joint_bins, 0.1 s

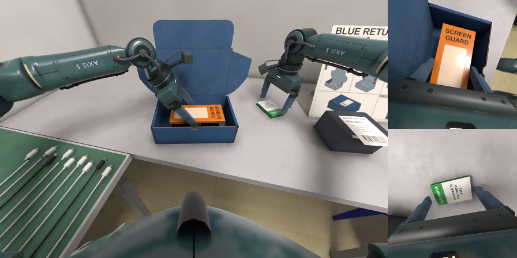R joints 103 38 -108 63 -76 87 -85, 584 -304 36, -1 0 -100, 95 31 -1, 106. L joints 95 33 -90 94 -69 62 -31, 484 10 72, 1 -56 -83, -100 -3 0, 85. Torso joints 234. Base. Head 0 45. Camera 111 0 364, 71 0 -71, 0 -100 0

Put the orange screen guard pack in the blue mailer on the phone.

126 128 128 128 127 126 128 245 124 128 125 128 126 124 126 187 128 128 128 128 128 128
